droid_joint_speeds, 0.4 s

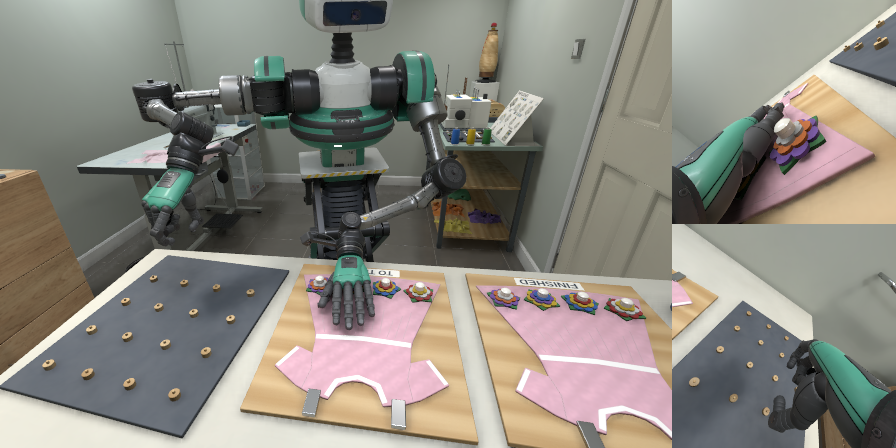R joints 92 91 -91 124 -129 68 -111, 462 -391 942, 3 -1 -100, 89 -45 3, 28, tips 16 17 107, 16 77 108, 7 44 74, -10 40 66, -22 39 59. L joints 44 12 -75 83 -25 -59 82, 552 -85 765, 47 -9 -88, -87 12 -48, 30, tips 55 -104 74, 27 -143 97, 4 -154 102, -18 -145 97, -39 -121 88. Torso joints 248. Base. Camera 1083 -152 1264, -89 10 -45, 13 99 -3

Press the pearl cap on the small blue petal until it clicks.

[0.00, 0.00, 0.00, 0.00, 0.00, 0.00, 0.00, 0.71, 0.000, 0.000, 0.000, 0.000, 0.000, 0.000, 0.000, 0.000, 0.000, 0.000, 0.000, 0.000, 0.000, 0.000, 0.000, -0.01, -0.01, 0.00, -0.03, -0.02, 0.02, 0.02, 0.69, 0.000, 0.000, 0.000, 0.000, 0.000, 0.000, 0.000, 0.000, 0.000, 0.000, 0.000, 0.000, 0.001, 0.008, 0.007, 0.000, 0.000, 0.000, 0.000]
